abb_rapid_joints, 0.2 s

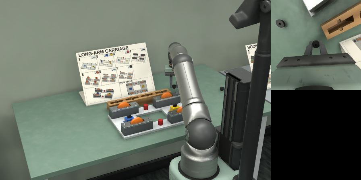R joints 107 63 -12 43 11 75 -1, -218 -664 57, 0 -1 -100, 91 -41 0, 23. Torso joints 465. Base. Camera 704 950 959, -35 -82 -45, -92 40 -3
MoveAbsJ [107.0,62.7,-12.0,43.0,11.2,74.8,-1.2], vmax, fine, tool0;
g_MoveTo 23.3;
Set_torso [465.0];
Set_base [0.0,0.0,0.0];

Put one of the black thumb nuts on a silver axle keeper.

MoveAbsJ [104.9,56.8,-9.9,49.5,8.6,74.5,-7.2], vmax, fine, tool0;
g_MoveTo 0.3;
Set_torso [466.1];
Set_base [0.1,0.0,0.0];
